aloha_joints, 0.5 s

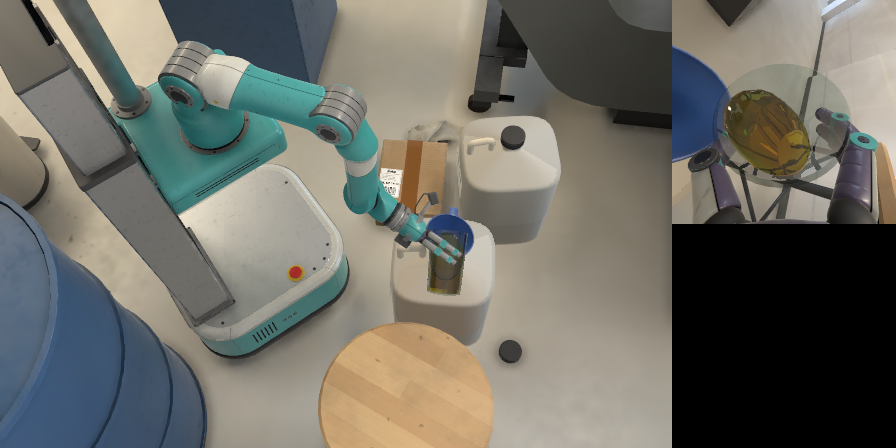R joints 55 84 97 28 -74 45, 341 -448 532, 41 -78 -47, -17 -57 81, 67, tips 0 -42 122, 10 38 123, -10 40 123. Torso joints 389. Camera -82 -907 1857, 17 44 -88, 83 -54 -11
[0.964, 1.461, 1.691, 0.484, -1.292, 0.788, 0.63, 0.000, -0.042, 0.122, 0.010, 0.038, 0.123, -0.010, 0.040, 0.123, 0.389]

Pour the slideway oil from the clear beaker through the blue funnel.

[0.928, 1.476, 1.685, 0.590, -1.347, 0.712, 0.50, 0.000, -0.016, 0.118, 0.010, 0.014, 0.119, -0.010, 0.017, 0.120, 0.389]
